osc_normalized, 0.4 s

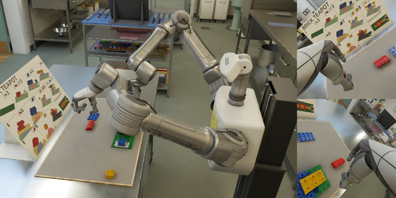R 520 -178 967, 0 0 -100, 56 -83 0, 23, tips 15 23 122, 17 78 123, 7 47 79, -11 43 70. L 689 52 1008, -1 1 -100, -100 -7 1, 25, tips 15 -22 122, 17 -79 124, 7 -47 81, -11 -44 72. Base. Camera 242 1046 1702, 14 -85 -50, -98 -18 3

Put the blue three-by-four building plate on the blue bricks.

[-0.062, -0.386, -0.008, 0.004, -0.008, 0.649, 0.55, 0.000, 0.000, 0.000, 0.000, 0.000, 0.000, 0.000, 0.000, 0.000, 0.000, 0.000, 0.000, 0.145, -0.653, -0.042, 0.000, 0.000, 0.000, 0.52, 0.000, 0.000, 0.000, 0.000, 0.000, 0.000, 0.000, 0.000, 0.000, 0.000, 0.000, 0.000, 0.000, 0.000, 0.000]
